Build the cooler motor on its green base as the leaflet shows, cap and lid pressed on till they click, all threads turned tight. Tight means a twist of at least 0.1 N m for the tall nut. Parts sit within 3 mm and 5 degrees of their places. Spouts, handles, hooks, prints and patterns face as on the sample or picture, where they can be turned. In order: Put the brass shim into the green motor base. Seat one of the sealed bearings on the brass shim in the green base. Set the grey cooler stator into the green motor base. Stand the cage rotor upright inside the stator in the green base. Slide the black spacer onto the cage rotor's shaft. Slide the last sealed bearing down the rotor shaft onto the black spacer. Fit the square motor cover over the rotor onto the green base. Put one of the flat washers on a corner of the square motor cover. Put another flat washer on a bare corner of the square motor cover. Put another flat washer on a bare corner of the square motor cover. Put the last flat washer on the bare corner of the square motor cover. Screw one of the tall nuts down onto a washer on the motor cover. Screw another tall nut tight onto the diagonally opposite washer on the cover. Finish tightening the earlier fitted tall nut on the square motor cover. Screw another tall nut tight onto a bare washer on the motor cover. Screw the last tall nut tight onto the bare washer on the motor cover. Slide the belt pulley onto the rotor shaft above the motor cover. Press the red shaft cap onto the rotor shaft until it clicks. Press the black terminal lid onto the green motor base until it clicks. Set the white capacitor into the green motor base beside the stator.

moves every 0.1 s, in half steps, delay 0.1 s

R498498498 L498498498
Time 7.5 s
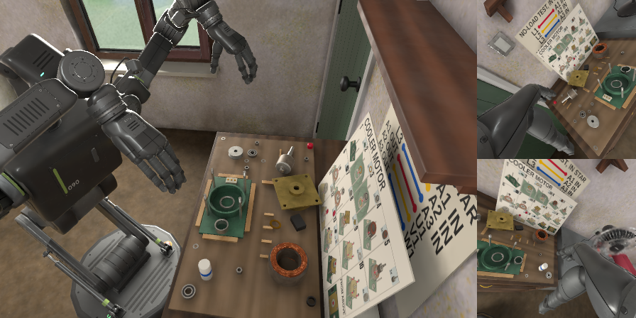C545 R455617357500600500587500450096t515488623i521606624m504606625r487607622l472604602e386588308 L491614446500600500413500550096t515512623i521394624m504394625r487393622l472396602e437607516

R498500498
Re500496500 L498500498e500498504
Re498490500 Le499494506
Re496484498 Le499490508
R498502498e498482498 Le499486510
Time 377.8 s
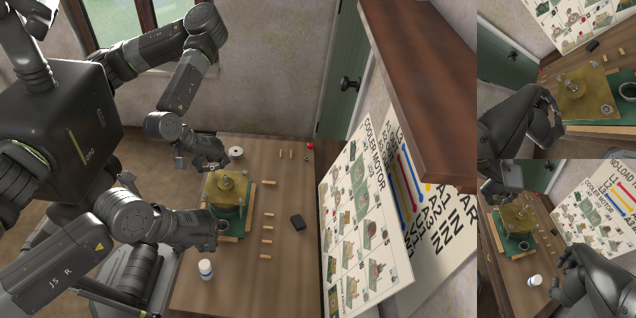C545 R475648333500600500589500546009t517530606i518565608m506543574r490540566l479539559e400600264 L477664400497599512403500477003t518466606i519442608m506455563r490457556l478458551e476584455

L499500502500612500500e483498608
L499500502500614500500e474502615
L499502502499614502500
L498502501498608501500e462504599
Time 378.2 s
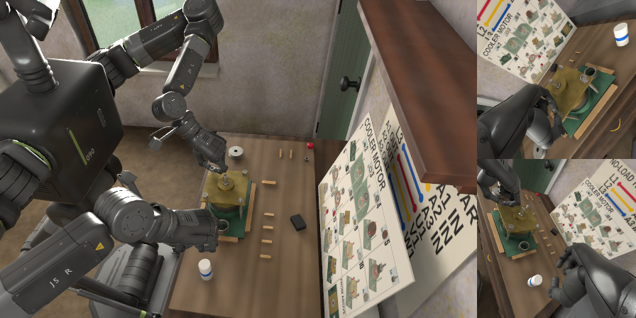C545 R475648333500600500589500546009t517530606i518565608m506543574r490540566l479539559e400600264 L477664400506599511414500551003t518466606i519442608m506455563r490457556l478458551e472583475

L498502501498604501500
L498500501500586500500
L498500501500566500500e478466512
L497500503500552500500
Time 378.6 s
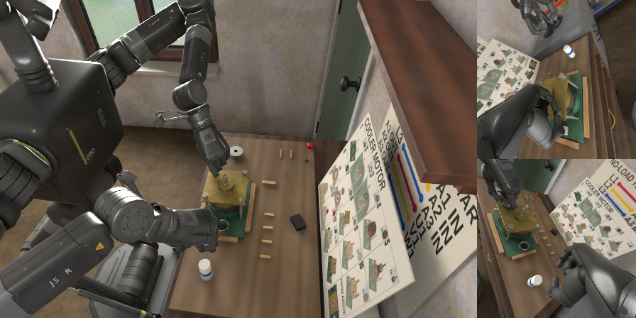C545 R475648333500600500589500546009t517530606i518565608m506543574r490540566l479539559e400600264 L478664399511599505462499593002t518466606i519442608m506455563r490457556l478458551e466582490

L497500503498546501500
L497500503499544502500e495486496
L499500502500546500500e507528512
L498500501500550500500e517576534
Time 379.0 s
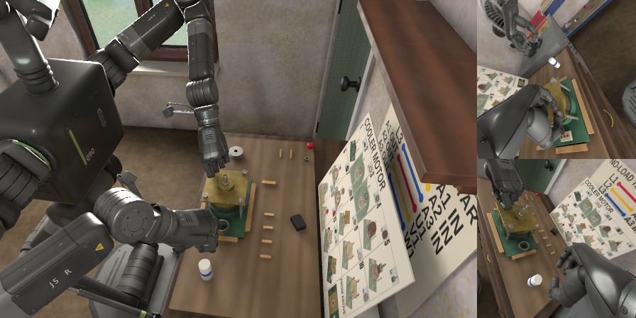C545 R475648332500600500589500546009t517530606i518565608m506543574r490540566l479539559e400600264 L478664399512599501494499600002t518466606i519442608m506455563r490457556l478458551e463576489

L497500503498552501500e519600541
L497500503499552502500e519598527
Re500500500 L498500501500564500500e522602509
L498502501500586500500
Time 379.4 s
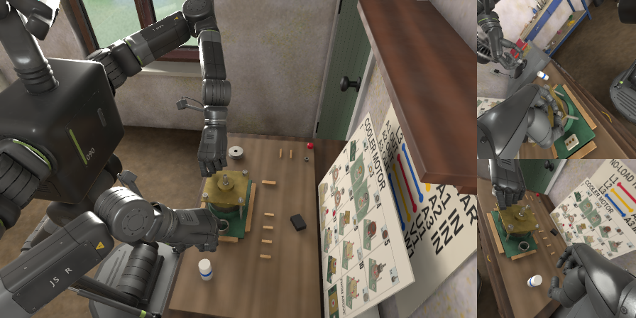C545 R475648333500600500589500546009t517530606i518565608m506543574r490540566l479539559e400600264 L477664398512599497529500596002t518466606i519442608m506455563r490457556l478458551e466592495

L497502503500604500500
L495500503500612500500
L495500503500606500500e538528421
L495500503500592500500
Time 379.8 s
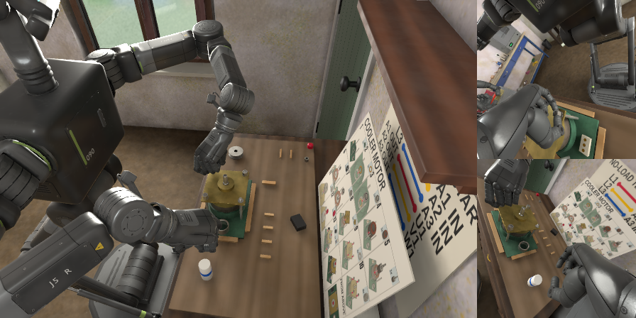C545 R475648332500600500589500546009t517530606i518565608m506543574r490540566l479539559e400600264 L477664398507599489583500555002t517466606i519442608m506455563r490457556l478458551e473607488

L497500503500562500500
L497500503502532501500
Lt502493497
hold
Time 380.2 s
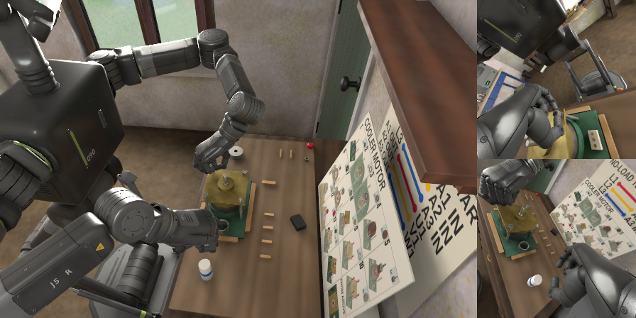C545 R475648333500600500589500546009t517530606i518565608m506543574r490540566l479539559e400600264 L476664398502599488598501521003t517466606i519442608m506455563r490457556l478458551e477609478

hold
Lt501497498i500504498
Lt499500500i500501500
Lt500501500i500499500
Lt500502500i500498500
Lt500503500i500497499
Lt500503501i500497500
Lt500504500i500497500
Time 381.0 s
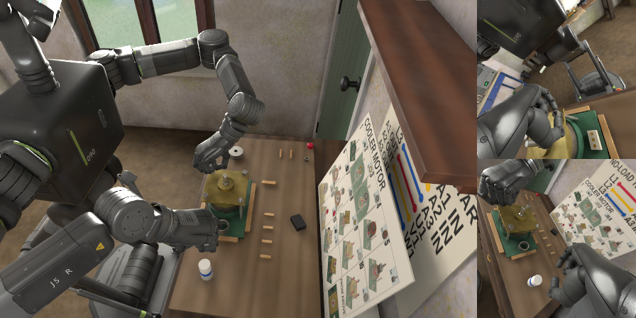C545 R475648333500600500589500546009t517530606i518565608m506543574r490540566l479539559e400600264 L476664398502599488598501521005t517468606i519441608m506455563r490457556l478458551e477609477

Lt500501500i499497500m500501504r500501504l501502502
Lm500502507l500501503
Lm500501509r500502507l501502506
L499498502499484498500l500500504e494490515
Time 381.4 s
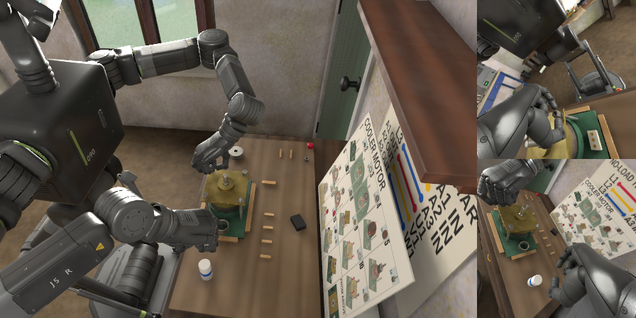C545 R475648333500600500589500546009t517530606i518565608m506543574r490540566l479539559e400600264 L476664398502599488598501521009t517471606i518437608m506457566r490458559l478459553e477609477

L499498502501456498500m500499504r500500504l500500502
L499496504500426500500m500500503r500500502l500500502
L499500504500402500500m500500502r500500502e467482578
L501496504498394499500
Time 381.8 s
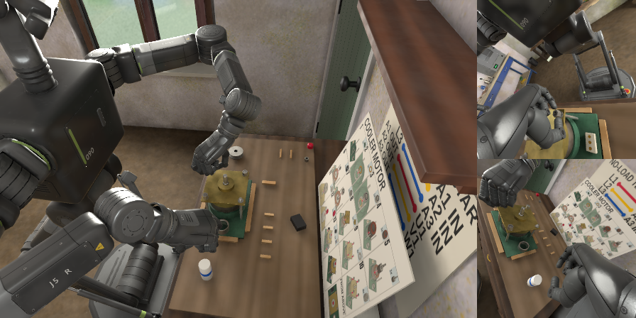C545 R475648332500600500589500546009t517530606i518565608m506543574r490540566l479539559e400599264 L477664398506599490589500546009t517471606i518436608m506457573r490459564l478460557e475608483

L501494502498398499500r500500502l501500501e464450560
L499496502498406499500
L499496502498418499500e473428519
L498498501498428499500l500501501
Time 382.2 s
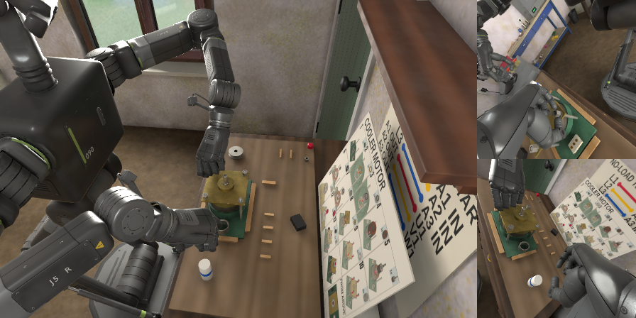C545 R475648333500600500589500546009t517530606i518565608m506543574r490540566l479539559e400599264 L477664398511599495546499589009t517471606i518436608m506457574r490459566l478460558e468599495

L499498502500434500500e488454499
L498496501500434500500e497494503
L499498502500430500500e507528504
L501498502500426500500
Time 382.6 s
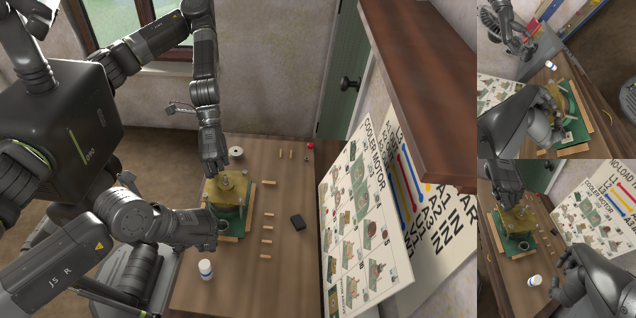C545 R475648333500600500589500546009t517530606i518565608m506543574r490540566l479539559e400600264 L477664399512599501498499600009t517471606i518436608m506457574r490459566l478461559e465590496

L503496503500420500500
L502496501498408499500
L500496500498398499500e538502421
L498498499500388500500
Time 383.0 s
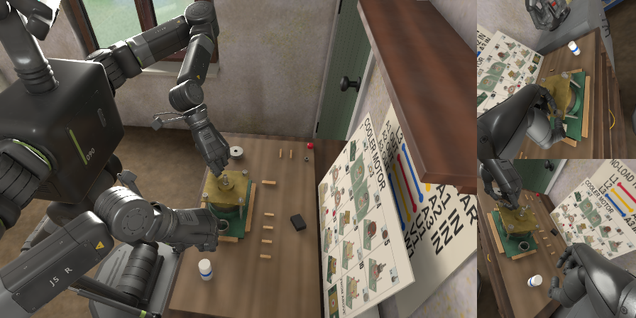C545 R475648333500600500589500546009t517530606i518565608m506543574r490540566l479539559e400600264 L477664400509599508441499581009t517471606i518436608m506457574r490459566l478461560e469595492

L498498501501384498500e542494377
L498498501502380499500e536498371
L499498504502380501500e518472376
L497498503502380501500e499442377
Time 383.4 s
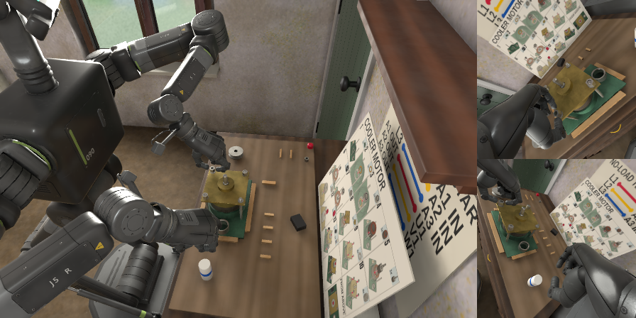C545 R475648333500600500589500546009t517530606i518565608m506543574r490540566l479539559e400600264 L477663400503599511403500526009t517471606i518436608m506457574r490459566l478461560e477595471

L497498503502380501500e493454396
L497496503502380501500e489466411
L496498505502382501500e485466431
L499496504500396500500e484468447
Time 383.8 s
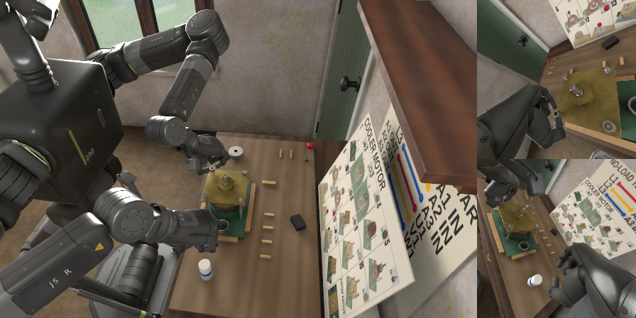C545 R475648332500600500589500546009t517530606i518565608m506543574r490540566l479539559e400600264 L476663400494599510415500448009t517471606i518436608m506457574r490459566l478461560e477587451

L498498501500416500500e491484468
L498496501500448500500
hold
hold
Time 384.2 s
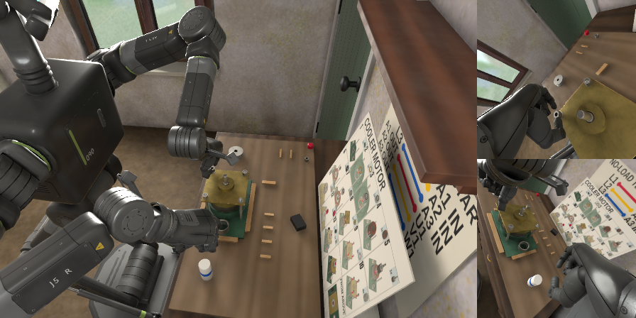C545 R475648333500600500589500546009t517530606i518565608m506543574r490540566l479539559e400600264 L476663400489599504468500405009t517471606i518436608m506457574r490459566l478461560e474582443

hold
Lt500498500i500502500
Lt500495500i500505500
hold
Li500505500
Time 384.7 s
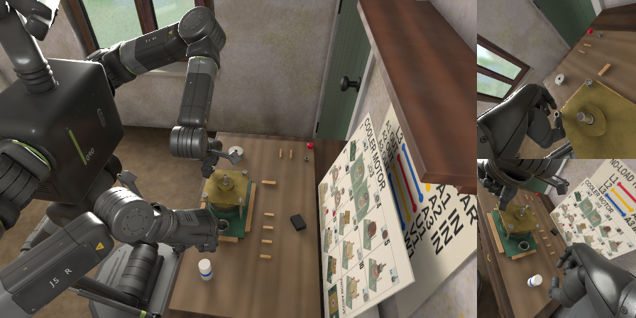C545 R475648333500600500589500546009t517530606i518565608m506543574r490540566l479539559e400600264 L476663400489599504470500405007t517469607i518438608m506457574r490459566l478461560e474583443

Lt500502500i500505500
Li501505500
Lt500500499i500501499
L499500502t501495498i501502498m500500499r500500498l501500499
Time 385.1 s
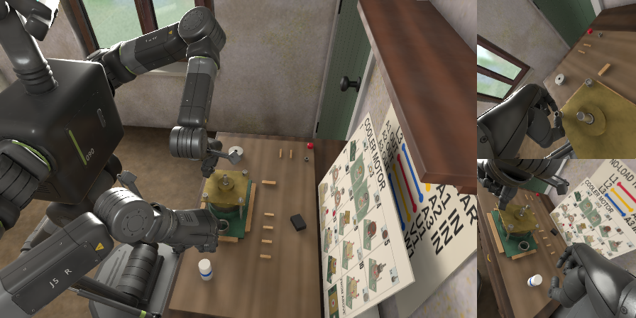C545 R475648332500600500589500546009t517530606i518565608m506543574r490540566l479539559e400600264 L476663399489599504469500405004t517468607i518442608m506457574r490459566l478461560e474583443

Lt501492497i501504497m500500497r500500497l501500497
Lt501492497i501506497
Lt501492497i501507497m500500497r500500497l501499497
Li501508496m500500497r500500497l501499497
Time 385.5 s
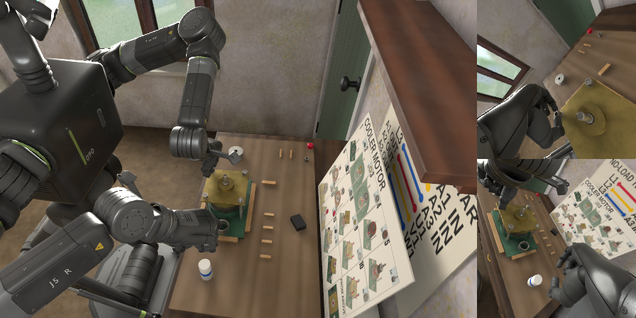C545 R475648332500600500589500546009t517530606i518565608m506543574r490540566l479539559e400600264 L476663399489599504469500405002t518467606i519443608m506457572r490459564l479461557e474583443

L499500504500502500500m500500497
L499500504500526500500t501492496m500500497r500500497l500500498
L499500504500554500500m500500497l500500498e494486505
L501500502500586500500
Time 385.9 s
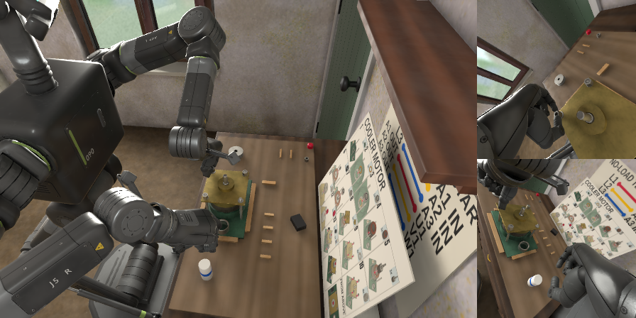C545 R475648332500600500589500546009t517530606i518565608m506543574r490540566l479539559e400600264 L476663399489599505464500407002t518467607i518443608m506457568r490460561l479460554e474582443

L501500502500606500500m500500497r500499497l500499498
L501500502500616500500e493474546
L501500502500618500500
L501500502500618500500m500499498r500499499l500499499
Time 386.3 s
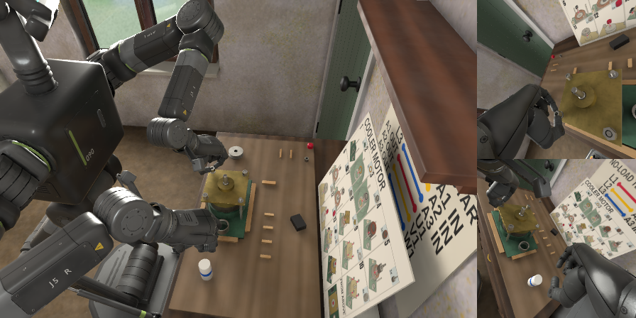C545 R475648333500600500589500546009t517530606i518565608m506543574r490540566l479539559e400600264 L476663400494599510414500449002t518467606i518443608m506457565r490459558l479459552e473578449

L499500502500618500500e490492597
L500500500500620500500
L498500499500618500500m500499499r499499499e478506617
L498500501499618502500
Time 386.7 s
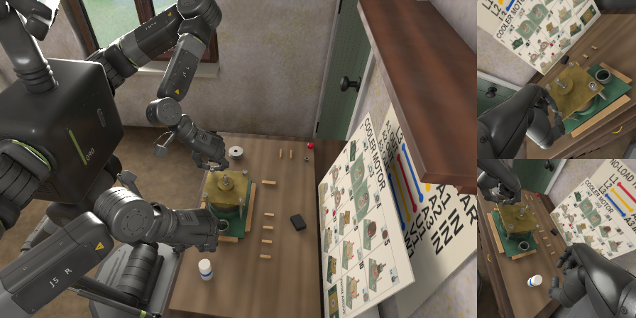C545 R475648333500600500589500546009t517530606i518565608m506543574r490540566l479539559e400600264 L477663400502599512402500518003t518467606i518443608m506456563r490458557l478458551e471576467

L498500501499616502500e463500598
L496500501500600500500
L495500503498578499500
L495502503499566502500e476456495
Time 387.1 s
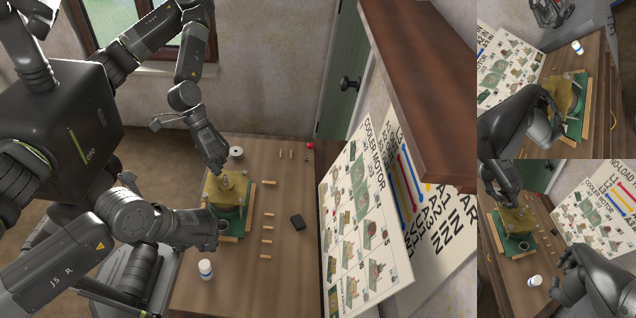C545 R475648333500600500589500546009t517530606i518565608m506543574r490540566l479539559e400600264 L477663399511599507451499587003t518466606i518442608m506455562r489457556l478458551e465576486

L495502503499560504500e470422452
L497500503499546502500
L499498502499532498500
L499498502498526499500
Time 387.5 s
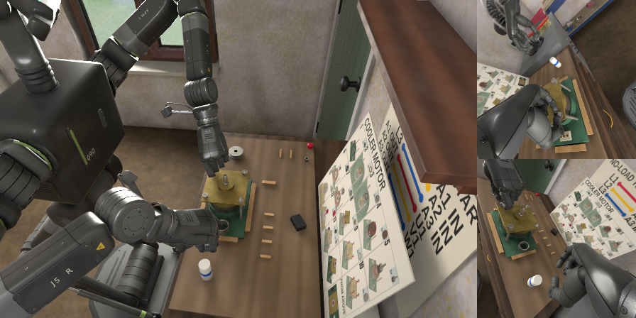C545 R475649332500600500589500546009t517530606i518565608m506543574r490540566l479539559e400600264 L477663399512599502490500599003t517466606i518442608m506455562r489457556l478458551e460565481

L499500504499526502500
L499500504501526502500
L498500501502526501500e518566532
L498500501500526500500
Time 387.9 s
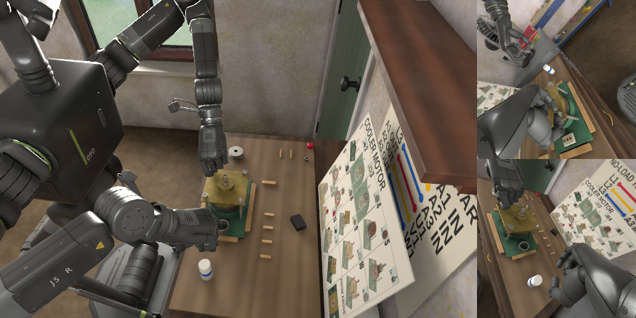C545 R475648333500600500589500546009t517530606i518565608m506543574r490540566l479539559e400600264 L477663398512599499509500600003t518466606i518442608m506455562r489457556l478458551e463577489

L497500503499526502500e514564523
L497500503499538502500e517578520
L497500503500566500500e527608506
L497500503500594500500
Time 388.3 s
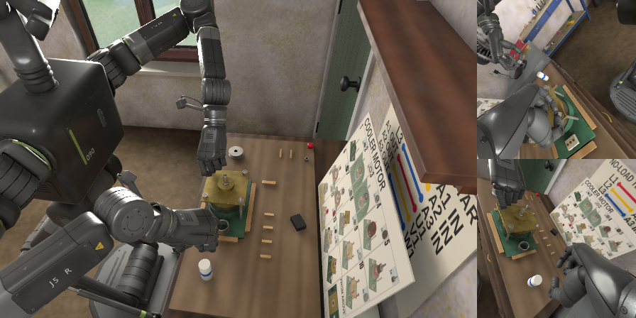C545 R475648333500600500589500546009t517530606i518565608m506543574r490540566l479539559e400600264 L477663398512599497529500596003t517466606i518442608m506455562r489457556l478458551e466590494

L497500503500610500500
L497500503499616502500
L497500503499602502500e533520422
L497500503500578500500t501494497
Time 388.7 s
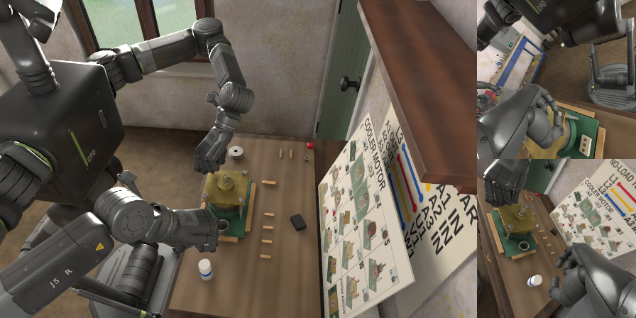C545 R475648332500600500589500546009t517530606i518565608m506543574r490540566l479539559e400601264 L477663398507599490584500555003t517466606i518442608m506455562r489457556l478458551e474606486

L497500503501546498500
hold
hold
hold
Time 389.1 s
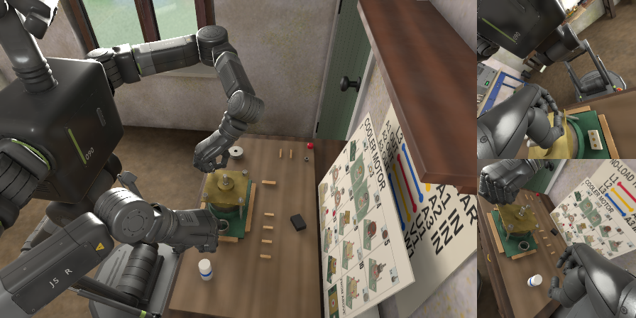C545 R475649332500600500589500546009t517530606i518565608m506543574r490540566l479539559e400599264 L476663398502599488598500521003t517466606i518442608m506455562r489457556l478458551e477607478

hold
Lt501497499i501504498
Lt500501500i500500501
Li500499500
Lt500502500i500498500
Lt500503500i500497499
Lt500504500i499496500
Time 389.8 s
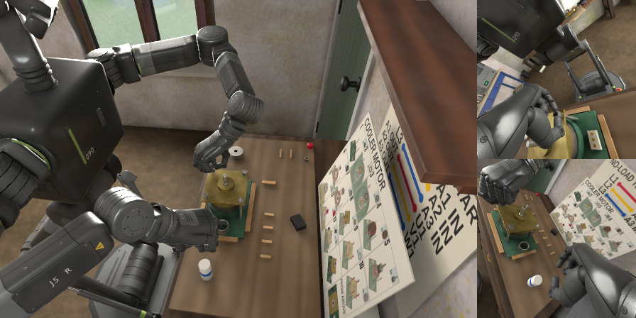C545 R475648333500600500589500546009t517530606i518565608m506543574r490540566l479539559e400599264 L476663398503599488598500521005t517468606i518441609m506455562r489457556l478458551e477607478

Li499496500m500500501r500500501l500500501
Lt500501500m500501505r500501502l500501504
Lt500499500m500502507r500502506l500501503
Lm500502507r500501504l501502505
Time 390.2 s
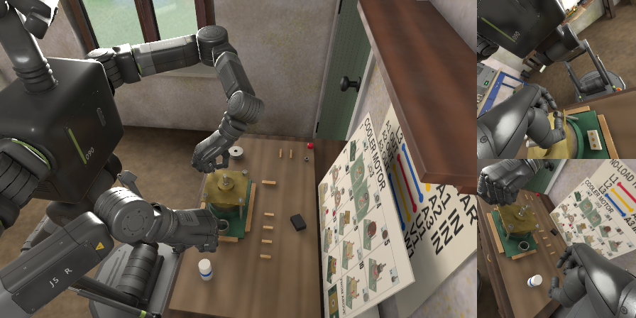C545 R475648333500600500589500546009t517530606i518565608m506543574r490540566l479539559e400599264 L476663398503599488598500521010t517471606i518436608m506456565r490458558l478459553e477607478

L498498501500482500500m500500506l501500503
L499498502500454500500m500500505r500500502l500500503
L499498504500424500500m500500502l500500502e478492562
L499498504500400500500m500500502r500500502
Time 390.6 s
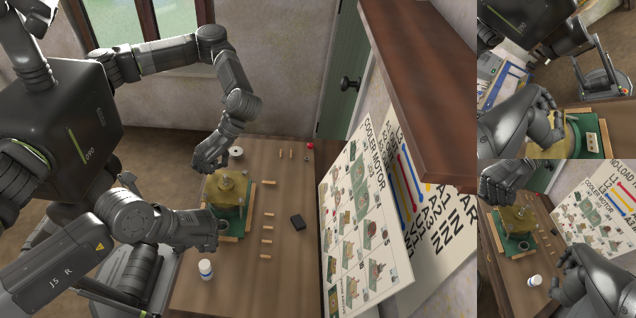C545 R475648332500600500589500546009t517530606i518565608m506543574r490540566l479539559e400599264 L477663398505599489591500540009t517470606i517436608m506457573r490459562l478460557e476607481

L499498504498392499500i500500499r500500502l501500501e462468572
L500494500498400499500r500500502l501500501e463446556
L499496502498410499500r500500502e468430532
L500496500498420499500
